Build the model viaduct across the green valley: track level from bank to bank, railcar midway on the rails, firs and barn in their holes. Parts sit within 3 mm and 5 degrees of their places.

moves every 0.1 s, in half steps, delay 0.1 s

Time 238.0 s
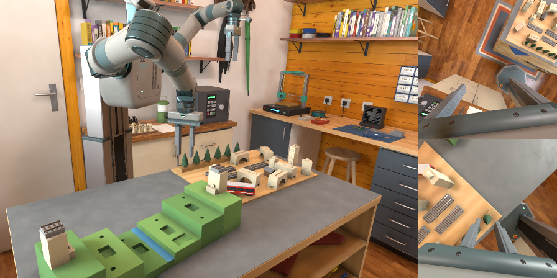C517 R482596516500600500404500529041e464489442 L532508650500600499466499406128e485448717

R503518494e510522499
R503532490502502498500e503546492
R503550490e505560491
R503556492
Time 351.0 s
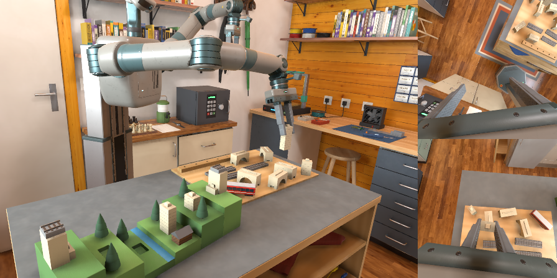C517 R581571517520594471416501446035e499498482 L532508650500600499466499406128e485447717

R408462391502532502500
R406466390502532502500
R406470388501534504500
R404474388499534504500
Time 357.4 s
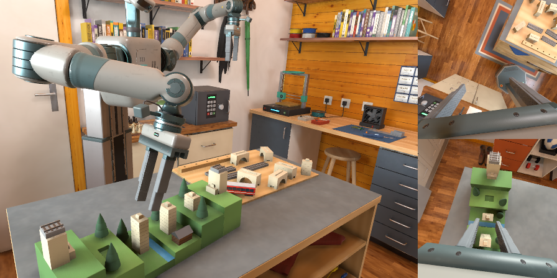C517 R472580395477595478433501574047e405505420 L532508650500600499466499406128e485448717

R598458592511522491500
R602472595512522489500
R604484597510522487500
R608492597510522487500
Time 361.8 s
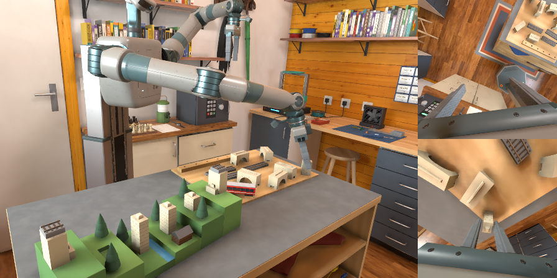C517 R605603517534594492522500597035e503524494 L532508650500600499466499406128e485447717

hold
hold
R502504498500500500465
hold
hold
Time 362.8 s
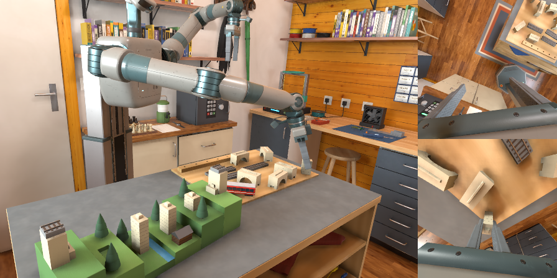C517 R605603517534594492522500597023e503524494 L532508650500600499466499406128e485447717

R468410465500504502500e483426445
R450404449502506502500
R434408435502508502500
R422416423502508502500
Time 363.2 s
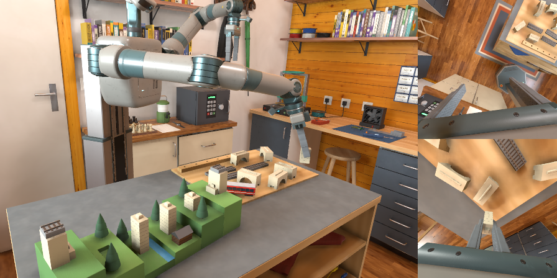C517 R599588511534594491525501597023e501513484 L532508650500600499466499406128e485447717

R415428416500508502500
R409436411500510502500
R406446408502510502500
R404452406502510502500
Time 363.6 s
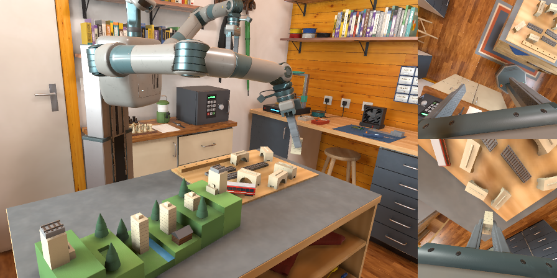C517 R585575498534593489530501595023e490503466 L532508650500600499466499406128e485447717

R402460404502510502500
R402466402500510502500
R402470402500512502500e411468425
R400474402502512502500e410472431
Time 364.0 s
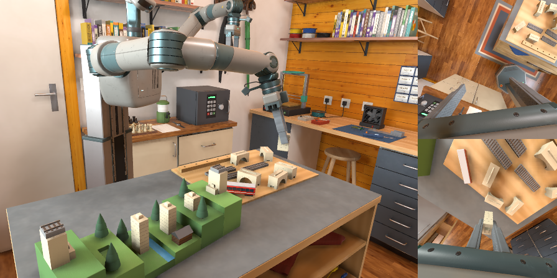C517 R569568482533593487535501594023e475498449 L532508650500600499466499406128e485447717

R400478402502512502500e402480432
R399484399502510502500e398486436
R399486399500510502500
R399490399500512502500
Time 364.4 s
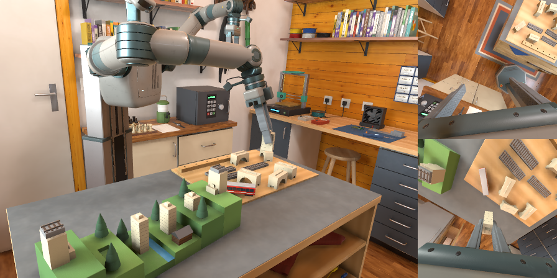C517 R552563466532594485541500591023e457495437 L532508650500600499466499406128e485448717

R399494399500512502500
R399496399500512502500
R399500399500510502500
R398502401502510502500e386506466
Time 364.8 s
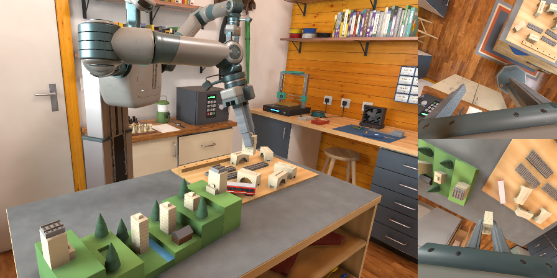C517 R534562450531594483547501588023e438496427 L532508650500600499466499406128e485448717

R398504401502512500500e385508472
R398504401502512500500e386510478
R400504402500512500500e387510485
R400502402500510502500
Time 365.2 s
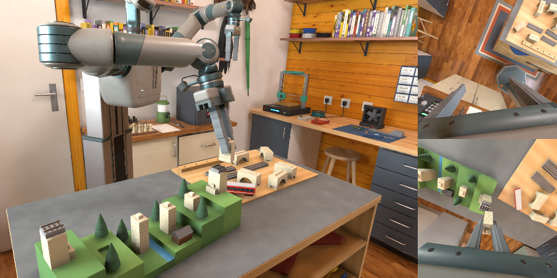C517 R517562434530594482553500585023e418498422 L532508650500600499466499406128e485447717

R398504401500510502500
R398502401500512502500
R399504399500512502500
R399506399500512500500
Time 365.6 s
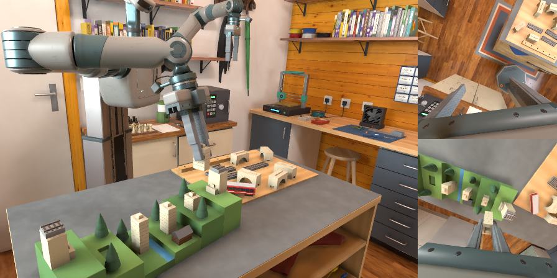C517 R499562418528594480558500581023e399502421 L532508650500600499466499406128e485448717

R399510399500510500500
R398516401500510500500
R400522402500512502500
R402532404500512502500
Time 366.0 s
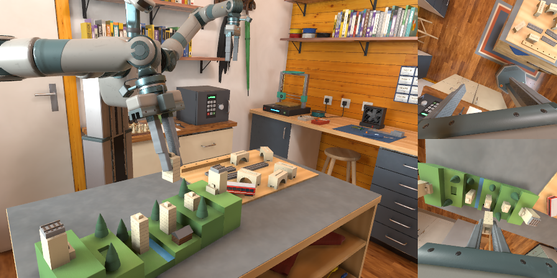C517 R482563401527594479563500578023e382506422 L532508650500600499466499406128e485448717

R404542404500512502500
R406554406500510500500
R411568413500510500500
R420582420498508500500
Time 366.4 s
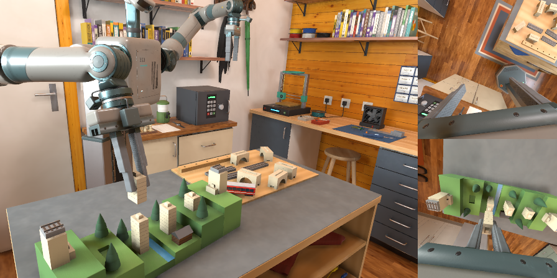C517 R465570386525594477568500573023e370510425 L532508650500600499466499406128e485448717

R434590435498508500500
R454590451
R472580470
R486562484
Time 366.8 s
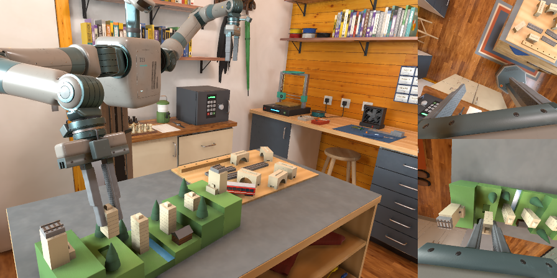C517 R455584376524594476571500571023e364512427 L532508650500600499466499406128e485448717

R495540493
R501520496
R501510496
R501506496
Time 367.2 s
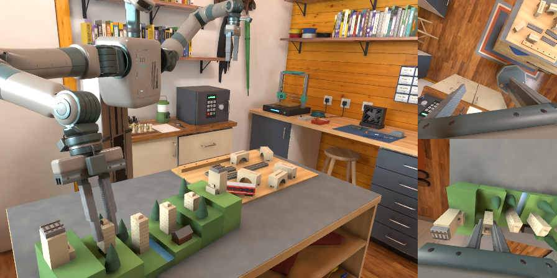C517 R454590375524594475571500571023e364512427 L532508650500600499466499406128e485448717

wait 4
R503504496
hold
hold
R502506498
R502510498
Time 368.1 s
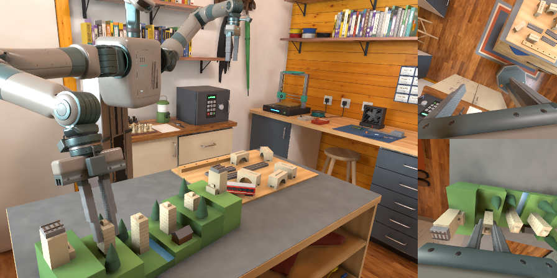C517 R454590375524594475571500571023e364512427 L532508650500600499466499406128e485448717

R502512498500502500500
R502512498
R502514498
R502514498
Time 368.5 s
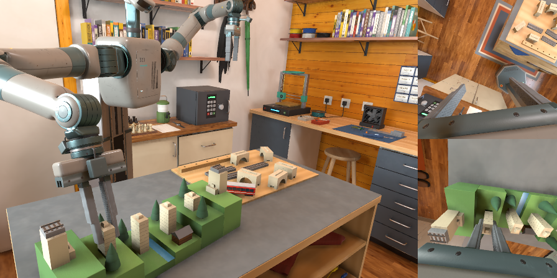C517 R454591375524594475571500570023e364512427 L532508650500600499466499406128e485448717

R502516498
R501516496
R501518496
R501518496
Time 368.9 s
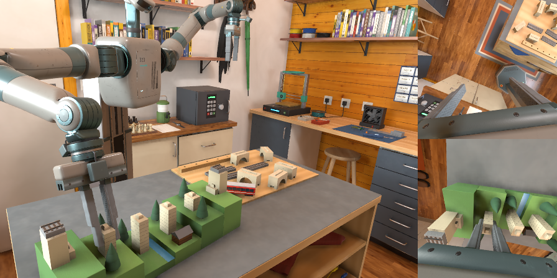C517 R454593375524594475571500570023e365512427 L532508650500600499466499406128e485448717

R503516496
R503512496
hold
hold
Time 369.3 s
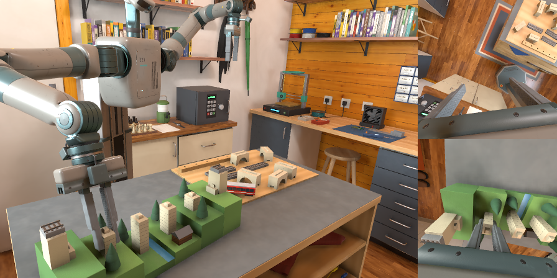C517 R454595375524594475571500570023e365512427 L532508651500600499466499406128e485448717

hold
R501508496500500500522
R501506496
R501504496
R502500498
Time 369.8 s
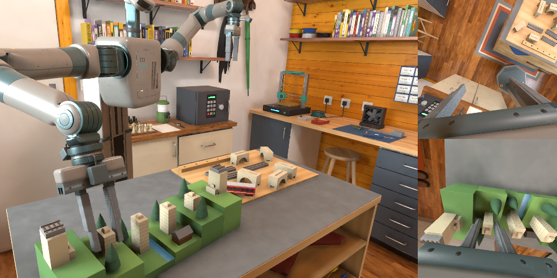C517 R454595375524594475571501570045e365512427 L532508650500600499466499406128e485448717

R500488498
R502474500
R506450503e481506507 Le496514516
R511430510502500500500
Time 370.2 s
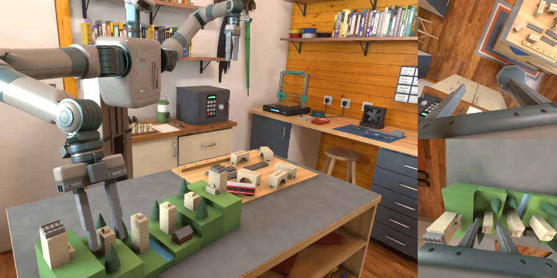C517 R454594375524594475571501570045e364512427 L532508650500600499466499406128e485448717

R528416530504498503500
R543416552505498505500
R562428575505496505500
R571442588507496507500
